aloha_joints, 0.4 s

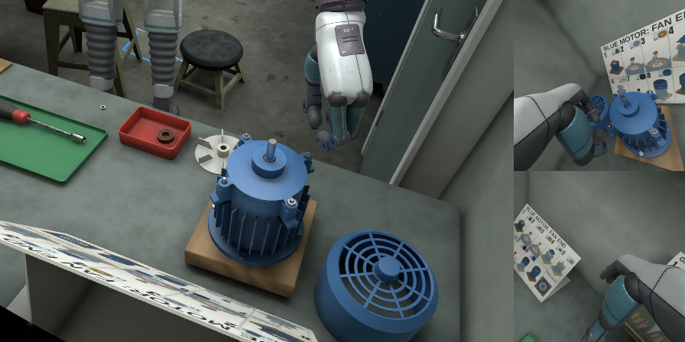R joints 84 37 -62 115 47 -97 64, 682 -70 365, 0 0 -100, 100 0 0, 119, tips 21 -14 152, 30 130 154, 6 130 155. L joints 72 77 -70 115 45 -65 67, 641 454 212, 1 0 -100, -94 -34 -1, 3, tips 24 -42 133, 26 -75 136, 9 -54 93. Torso joints 539. Base. Camera 1102 328 621, -68 6 -73, -4 99 12
[1.260, 1.350, -1.224, 2.011, 0.782, -1.132, 1.172, 0.02, 0.024, -0.042, 0.133, 0.026, -0.075, 0.136, 0.009, -0.054, 0.093, 1.461, 0.651, -1.074, 2.016, 0.816, -1.691, 1.117, 1.00, 0.021, -0.014, 0.152, 0.030, 0.130, 0.154, 0.006, 0.130, 0.155, 0.539, 0.000, 0.000, 0.000]

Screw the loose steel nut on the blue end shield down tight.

[1.253, 1.271, -1.204, 1.998, 0.727, -1.365, 1.449, 0.03, 0.024, -0.041, 0.133, 0.026, -0.076, 0.135, 0.009, -0.054, 0.093, 1.461, 0.651, -1.074, 2.014, 0.816, -1.690, 1.116, 1.00, 0.021, -0.014, 0.152, 0.030, 0.130, 0.154, 0.006, 0.130, 0.155, 0.539, 0.000, 0.000, 0.000]
